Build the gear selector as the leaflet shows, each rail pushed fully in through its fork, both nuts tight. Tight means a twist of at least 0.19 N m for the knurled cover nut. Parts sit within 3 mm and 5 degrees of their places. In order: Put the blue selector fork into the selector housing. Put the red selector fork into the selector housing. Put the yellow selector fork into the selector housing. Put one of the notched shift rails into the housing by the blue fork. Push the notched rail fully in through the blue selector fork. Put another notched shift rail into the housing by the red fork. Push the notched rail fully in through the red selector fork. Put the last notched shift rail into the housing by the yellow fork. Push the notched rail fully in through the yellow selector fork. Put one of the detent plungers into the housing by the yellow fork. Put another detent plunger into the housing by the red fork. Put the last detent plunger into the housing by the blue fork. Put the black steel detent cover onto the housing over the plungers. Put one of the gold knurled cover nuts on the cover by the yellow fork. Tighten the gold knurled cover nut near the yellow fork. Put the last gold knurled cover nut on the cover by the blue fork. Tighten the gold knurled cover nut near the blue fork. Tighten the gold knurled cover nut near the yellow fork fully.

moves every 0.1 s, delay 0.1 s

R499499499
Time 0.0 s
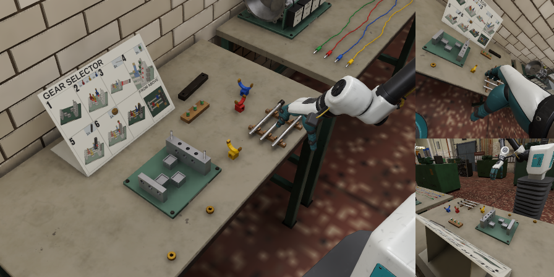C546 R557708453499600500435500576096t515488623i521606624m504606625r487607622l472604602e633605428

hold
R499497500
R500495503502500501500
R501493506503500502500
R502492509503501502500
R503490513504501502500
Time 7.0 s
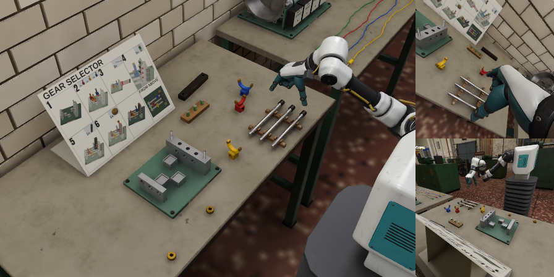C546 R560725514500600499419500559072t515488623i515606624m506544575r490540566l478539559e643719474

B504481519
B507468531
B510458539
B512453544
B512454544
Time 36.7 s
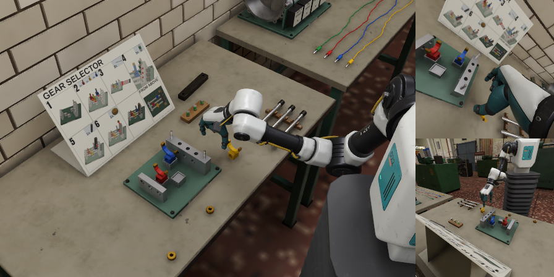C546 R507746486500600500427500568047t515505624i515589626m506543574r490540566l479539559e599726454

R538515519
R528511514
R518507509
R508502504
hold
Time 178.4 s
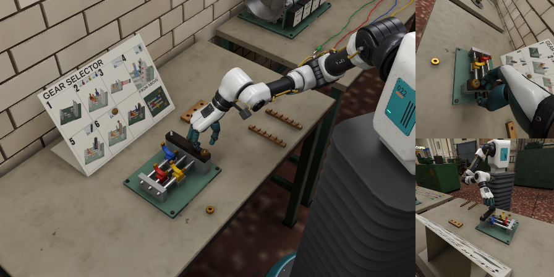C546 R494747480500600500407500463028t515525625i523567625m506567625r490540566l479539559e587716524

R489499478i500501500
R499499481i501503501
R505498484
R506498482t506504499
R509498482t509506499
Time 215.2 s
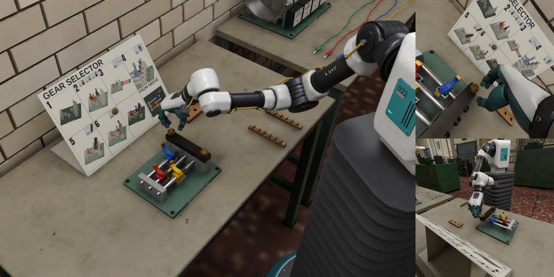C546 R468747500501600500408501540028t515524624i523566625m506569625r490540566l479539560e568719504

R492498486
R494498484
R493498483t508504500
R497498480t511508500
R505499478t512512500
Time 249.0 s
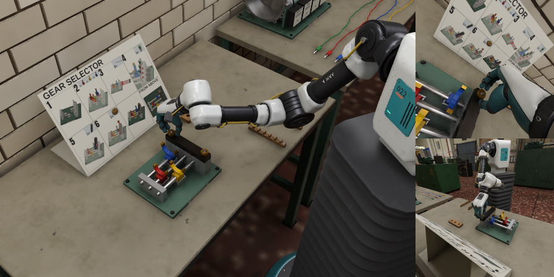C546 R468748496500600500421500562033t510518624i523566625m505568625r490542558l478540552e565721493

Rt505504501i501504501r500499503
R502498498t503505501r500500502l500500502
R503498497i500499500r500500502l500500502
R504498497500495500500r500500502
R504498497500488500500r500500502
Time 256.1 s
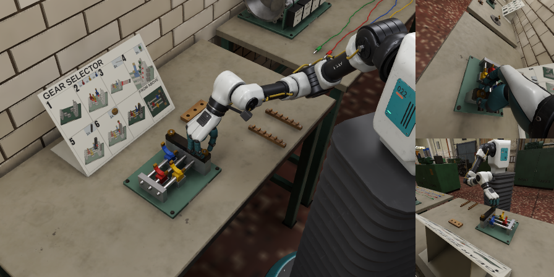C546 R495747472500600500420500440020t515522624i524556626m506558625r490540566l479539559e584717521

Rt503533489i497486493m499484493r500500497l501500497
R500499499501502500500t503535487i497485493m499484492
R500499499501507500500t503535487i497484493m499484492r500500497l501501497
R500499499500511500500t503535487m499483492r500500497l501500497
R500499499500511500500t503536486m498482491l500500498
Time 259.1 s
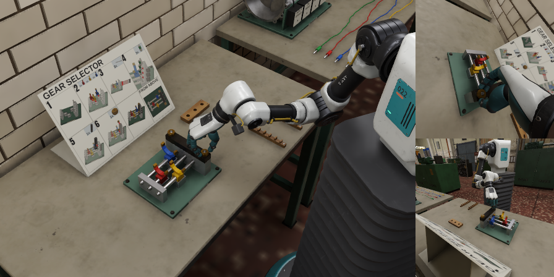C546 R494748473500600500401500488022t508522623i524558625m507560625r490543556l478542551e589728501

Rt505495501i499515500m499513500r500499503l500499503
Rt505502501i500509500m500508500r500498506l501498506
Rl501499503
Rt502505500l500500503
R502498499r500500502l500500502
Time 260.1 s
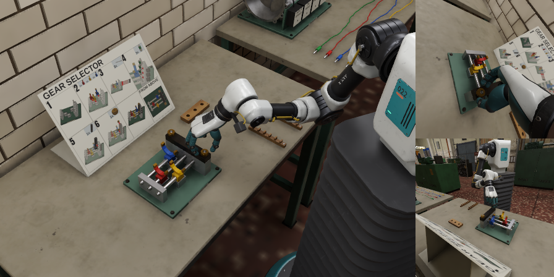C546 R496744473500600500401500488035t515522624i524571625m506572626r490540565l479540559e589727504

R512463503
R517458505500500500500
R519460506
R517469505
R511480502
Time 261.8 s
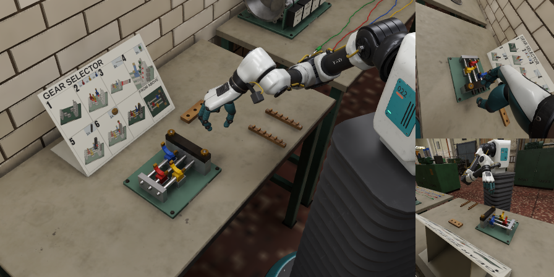C546 R505723477500600500401500488034t515522624i524571625m506572626r490540566l478539559e584712526

done
